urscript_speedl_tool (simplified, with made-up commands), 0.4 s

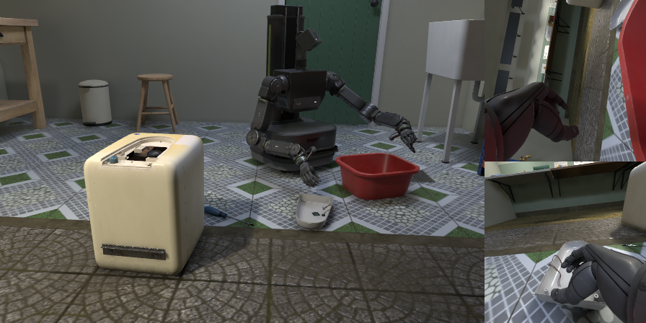R 364 667 1716, 65 66 -37, -42 -9 -90, 40, tips 13 13 104, 17 66 105, 3 65 105, -10 66 102, -23 68 92. L 811 519 1754, 35 68 -65, 56 40 72, 21, tips 12 -16 104, 13 -63 106, 5 -36 62, -8 -34 56, -18 -33 50. Base. Camera 779, 0 31 95, 100 0 0

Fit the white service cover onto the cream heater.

right: speedl(in_tool([-0.123, -0.001, 0.095, 0.09, 0.01, -0.08]), a=5)
right: rq_move(128)
right: set_thumb([0.000, 0.000, 0.000])
right: set_index([0.000, 0.000, 0.000])
right: set_middle([0.000, 0.000, 0.000])
right: set_ring([0.000, 0.000, 0.000])
right: set_little([0.000, 0.000, 0.000])
left: speedl(in_tool([0.000, 0.000, 0.000, 0.00, 0.00, 0.00]), a=5)
left: rq_move(187)
left: set_thumb([0.000, 0.000, 0.000])
left: set_index([0.000, 0.000, 0.000])
left: set_middle([0.000, 0.000, 0.000])
left: set_ring([0.000, 0.000, 0.000])
left: set_little([0.000, 0.000, 0.000])
set_base([0.000, 0.000, 0.000])
